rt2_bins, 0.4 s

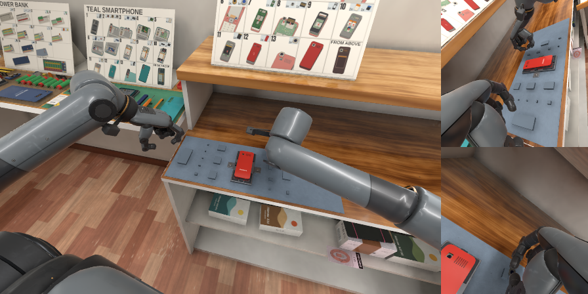R 599 43 36, -1 1 -100, 100 6 -1, 0, tips 17 34 108, 25 56 110, 6 44 70, -13 41 63. L 431 340 108, 0 0 -100, -81 59 1, 25, tips 17 -18 108, 27 -75 109, 6 -44 75, -13 -40 67. Base. Camera 125 32 506, 65 27 -71, 39 -92 0

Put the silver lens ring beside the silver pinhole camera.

0 109 180 126 128 128 123 255 128 128 128 128 128 128 128 128 128 128 128 128 128 128 128 128 128 128 190 128 128 128 128 128 128 128 128 128 128 128 128 128 128 128
